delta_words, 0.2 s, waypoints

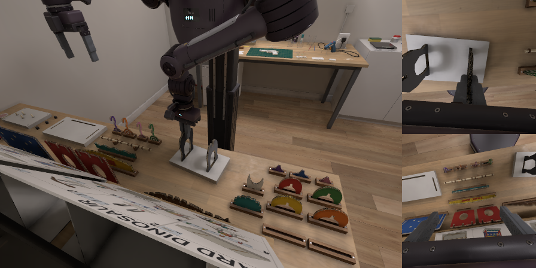R -397 162 620, 0 100 0, 90 0 -43, 110. L -80 446 543, -4 100 2, -87 -4 49, 6. Base. Camera 586, -3 64 77, 100 5 0

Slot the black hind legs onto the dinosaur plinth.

R right 0 L left 2 down 3 away 1 tipnear 1 tipright 2 close 6 B500500500
